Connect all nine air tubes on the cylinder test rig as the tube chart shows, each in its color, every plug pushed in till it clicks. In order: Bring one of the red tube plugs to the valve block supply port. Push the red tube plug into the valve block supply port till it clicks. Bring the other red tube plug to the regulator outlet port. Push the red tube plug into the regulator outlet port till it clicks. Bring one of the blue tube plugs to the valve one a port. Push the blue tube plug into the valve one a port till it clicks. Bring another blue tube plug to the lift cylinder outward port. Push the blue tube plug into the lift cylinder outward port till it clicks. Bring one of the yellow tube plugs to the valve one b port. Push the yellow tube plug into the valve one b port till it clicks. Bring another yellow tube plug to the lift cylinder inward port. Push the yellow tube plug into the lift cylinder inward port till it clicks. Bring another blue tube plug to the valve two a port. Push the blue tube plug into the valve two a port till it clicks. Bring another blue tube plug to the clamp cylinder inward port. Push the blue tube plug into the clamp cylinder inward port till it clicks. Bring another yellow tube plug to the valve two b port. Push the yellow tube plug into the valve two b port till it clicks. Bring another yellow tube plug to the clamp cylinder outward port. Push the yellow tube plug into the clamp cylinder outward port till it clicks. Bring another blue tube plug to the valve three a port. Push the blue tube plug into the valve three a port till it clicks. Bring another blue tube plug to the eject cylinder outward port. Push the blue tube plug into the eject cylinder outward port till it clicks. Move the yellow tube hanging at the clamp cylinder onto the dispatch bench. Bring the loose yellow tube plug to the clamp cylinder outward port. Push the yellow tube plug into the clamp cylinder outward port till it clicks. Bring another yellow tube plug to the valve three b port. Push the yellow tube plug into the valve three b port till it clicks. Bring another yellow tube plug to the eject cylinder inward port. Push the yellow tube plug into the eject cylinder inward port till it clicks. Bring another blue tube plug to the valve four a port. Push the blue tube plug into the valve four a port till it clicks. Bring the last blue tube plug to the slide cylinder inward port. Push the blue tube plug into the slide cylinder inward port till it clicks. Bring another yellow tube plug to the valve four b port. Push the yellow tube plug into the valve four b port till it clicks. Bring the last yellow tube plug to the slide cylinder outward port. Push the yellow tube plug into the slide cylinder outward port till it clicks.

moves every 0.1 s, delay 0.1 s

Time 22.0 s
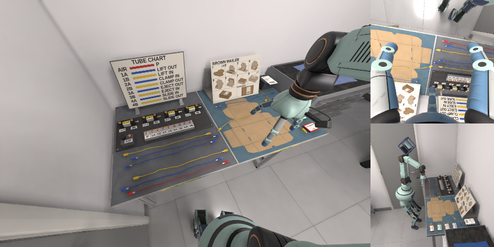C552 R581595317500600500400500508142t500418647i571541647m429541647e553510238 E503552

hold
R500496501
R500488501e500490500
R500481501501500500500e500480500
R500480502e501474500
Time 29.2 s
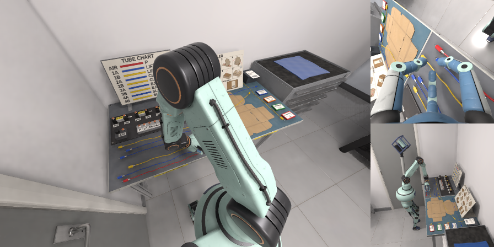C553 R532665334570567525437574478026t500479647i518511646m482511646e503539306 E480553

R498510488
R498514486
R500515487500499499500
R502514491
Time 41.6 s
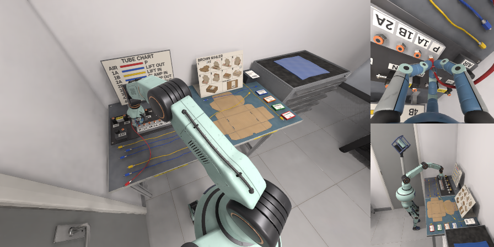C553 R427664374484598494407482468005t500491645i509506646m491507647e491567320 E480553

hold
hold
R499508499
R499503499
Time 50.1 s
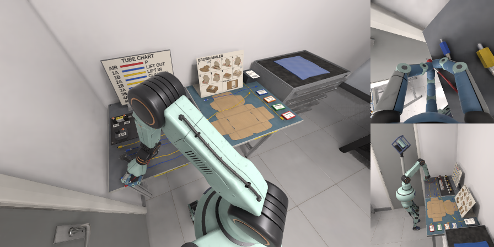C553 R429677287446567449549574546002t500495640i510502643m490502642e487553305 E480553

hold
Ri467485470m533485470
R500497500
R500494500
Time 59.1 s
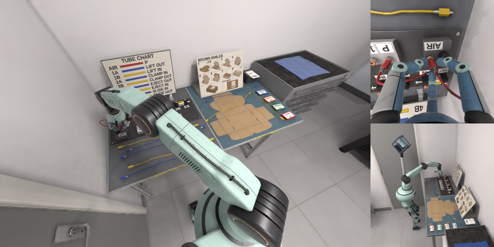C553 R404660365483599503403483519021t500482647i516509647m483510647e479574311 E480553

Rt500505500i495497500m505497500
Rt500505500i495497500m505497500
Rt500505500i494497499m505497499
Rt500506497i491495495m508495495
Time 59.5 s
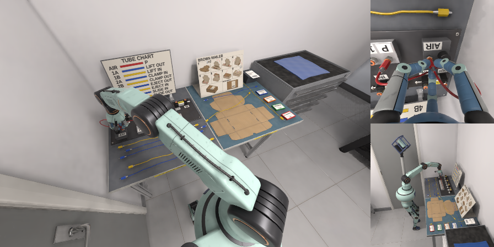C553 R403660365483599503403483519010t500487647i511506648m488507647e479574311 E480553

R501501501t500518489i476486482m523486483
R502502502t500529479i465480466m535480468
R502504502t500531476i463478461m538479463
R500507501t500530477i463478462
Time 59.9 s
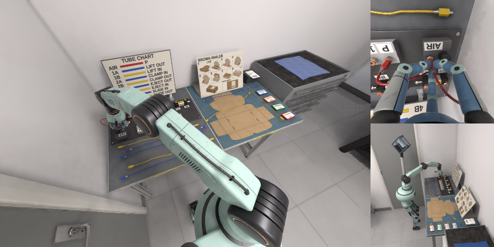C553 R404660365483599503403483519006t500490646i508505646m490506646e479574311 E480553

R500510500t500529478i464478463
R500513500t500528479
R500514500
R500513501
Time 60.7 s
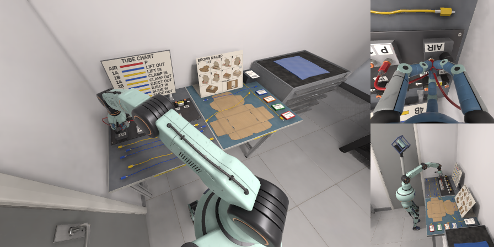C553 R403662366482598503403482518005t500491644i508506646m490507646e479575312 E480553

R500500501
R500499501
R500498501
hold
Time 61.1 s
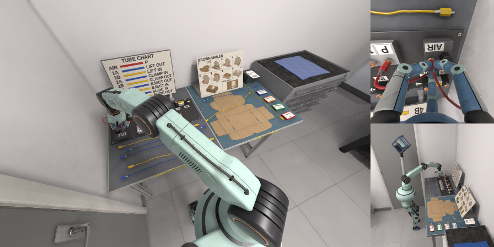C553 R404661365483599503403483519005t500491645i508506646m490506646e480575312 E480553

hold
R500499501t500516491i479487485m522488485
R500500501t500501500i499500500m501500500
Rt500498500i501501500m498501500
Rt500496500i503502500m497502500
R500499500t500492499i508504499m493504499
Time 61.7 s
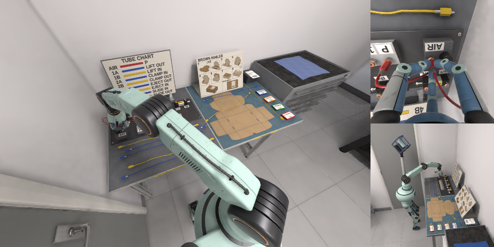C553 R404661365483598503403483519010t500488646i510507647m488507647e479575312 E480553

R500497500t500490500i509505499m493504500
R500493500t500494501i507503500m495502500
R500489500i503501500
R500481500i500500501
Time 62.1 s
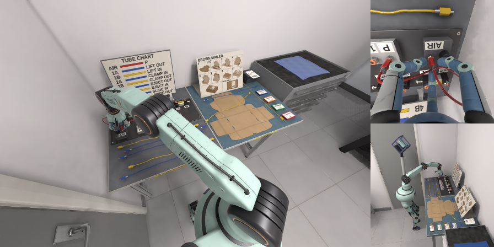C553 R404659365483598503403483519027t500479646i519511646m481511646e480574311 E480553

R501473499
R504461500
R510454500
R523454501500498496500
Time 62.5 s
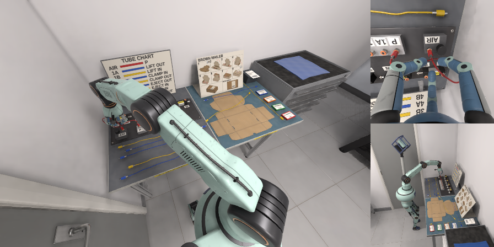C553 R405645365483598503403482519027t500479646i518511647m481510646e482568310 E480553

R536461501499496492500
R547472502498494489500
R554483503498493486500
R558491503498492483500
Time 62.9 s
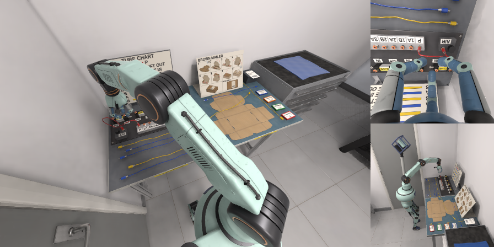C553 R422630365494600501401494512027t500479646i518511647m481510646e489554309 E480553

R558497503499492483500
R558501503500492483500
R559504502500492483500
R560508503500491483500
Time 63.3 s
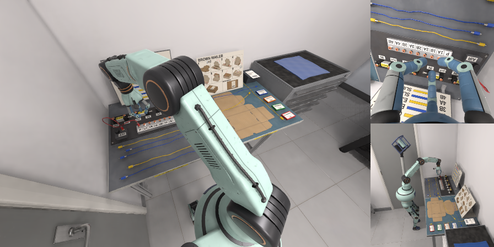C553 R448629366518598500402518500027t500479646i518511647m481510646e496546308 E480553

R557510503501491484500
R557513502502492484500
R557515501502492483500
R557518502503492484500
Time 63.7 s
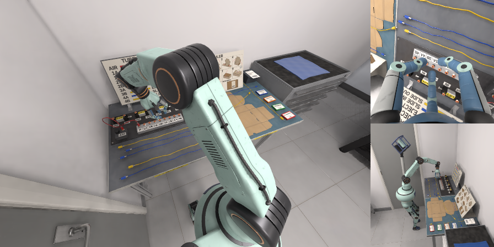C553 R474633366539592505409540489027t500479646i518511647m481510646e502540307 E480553

R555521503503493485500
R555525502503493485500
R553528502504493485500
R548533502504493487500
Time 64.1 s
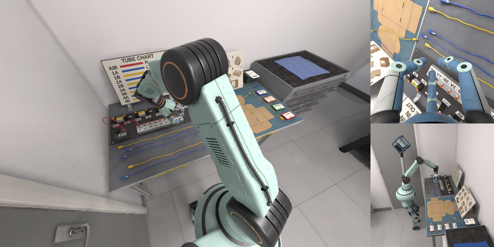C553 R498642367557581514421559482027t500479646i518511647m481510646e506537307 E480553

R545538502504493487500
R535539501503494489500
R524538501503495492500
R515531501502497496500
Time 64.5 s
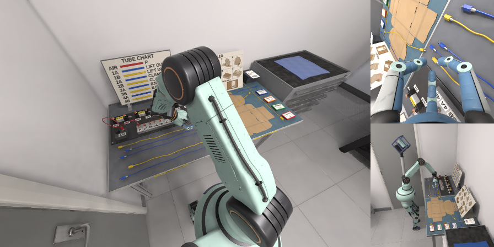C553 R516658368569569523435572478027t500479646i518511647m481510646e505543313 E480553

R508522501
R503512500
R501505500
hold
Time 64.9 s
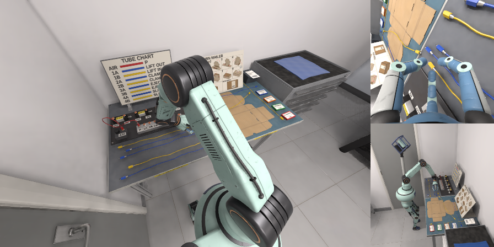C553 R519665368570567525437574478027t500479646i518511647m481510646e503549317 E480553

hold
hold
R507505497500500499500
R515510494500499499500
R520512493
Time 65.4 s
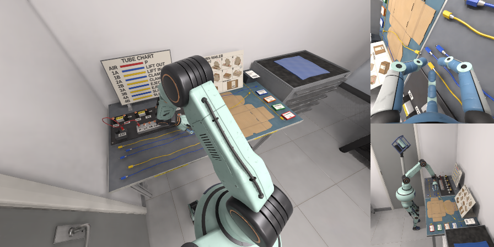C553 R520666368570567525437574478027t500479646i518511647m481510646e503550318 E480553

R521513494
R517513496
R511513499500499500500
R505510500
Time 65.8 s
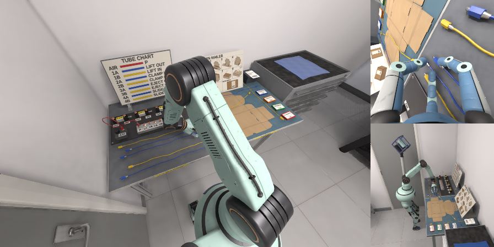C553 R528672365570567526437574477027t500479646i518511647m481510646e505551320 E480553

R502508500
R500506500
R500505500
hold
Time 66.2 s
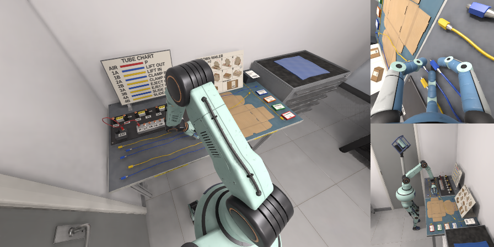C553 R530676365570567526438575477026t500479646i518510647m481510646e505554322 E480553

Ri501502500m501502501
Rm501503501
Ri501504501
Rt500505500i496500501m505500501
R501502500t500505499i497500499m504500499
R501503501t500513494i483492491m518492491
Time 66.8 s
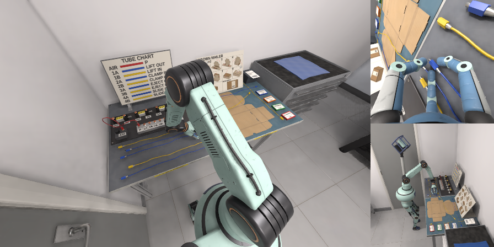C553 R529676365569567527437574477024t500480646i518508646m482508646e505554322 E480553

Rt500523486i469485478m531484478
Rt500528481i466481470m536481469
Rt500520486i468485473m532486472
R499500501t500518488
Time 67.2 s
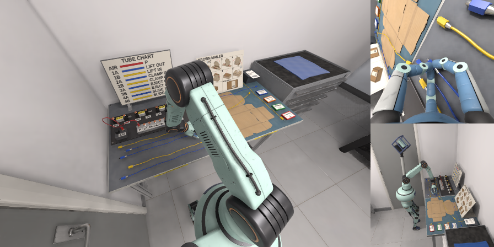C553 R530677365570567526437574477002t500495640i510502642m490502642e505555322 E480553

Rt500518488i468485472m533485471
Ri468485471
R500498500t500518487
R500494500i467484470m534484469
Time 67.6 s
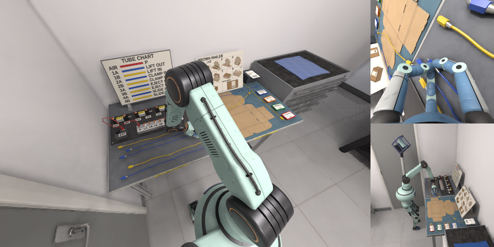C553 R529677366570567526438575477000t500496640i510502643m490502643e504555322 E480553

R500489500
R500485500
R500484500
R500485500
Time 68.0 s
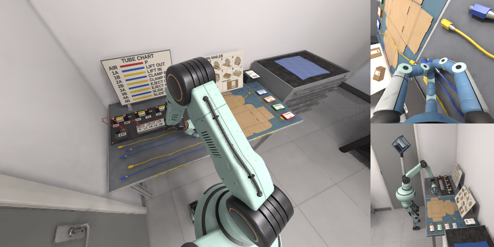C553 R529672366570567527438574477000t500496640i510502643m490502644e506551321 E480553

R500491500
hold
hold
hold
